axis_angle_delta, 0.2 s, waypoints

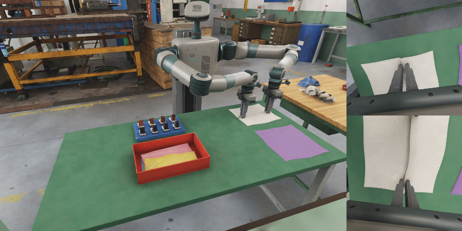R 425 186 13, 0 0 -100, 100 -3 0, 7. L 423 375 13, 0 0 -100, 100 -3 0, 8. Base. Camera 1323 -516 653, -83 22 -51, 28 96 -3

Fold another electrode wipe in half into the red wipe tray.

right position: 0.1 0.0 -0.3; rotation: -0.99 0.03 -0.15 0.1; gripper: 0.8
left position: 0.0 0.0 -0.3; rotation: 0.15 0.91 0.39 0.1; gripper: 0.8
base: 0.0 0.0 0.0
